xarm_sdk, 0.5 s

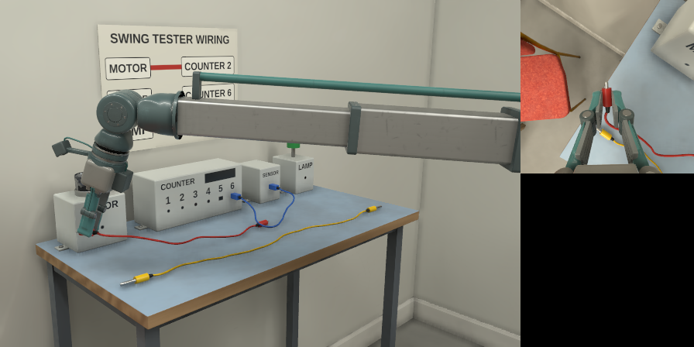R 832 692 100, 28 20 -94, 59 -81 0, 13. Base. Camera -82 1112 426, 71 -66 -23, -68 -73 0
arm.set_servo_cartesian([831.8, 692.3, 99.7, 179.9, -19.9, 35.9])
arm.set_gripper_position(111)
base.move(0.0, 0.0, 0.0)

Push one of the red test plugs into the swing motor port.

arm.set_servo_cartesian([871.6, 629.7, 84.2, 180.2, -20.4, 12.8])
arm.set_gripper_position(1)
base.move(0.1, 0.0, 0.0)
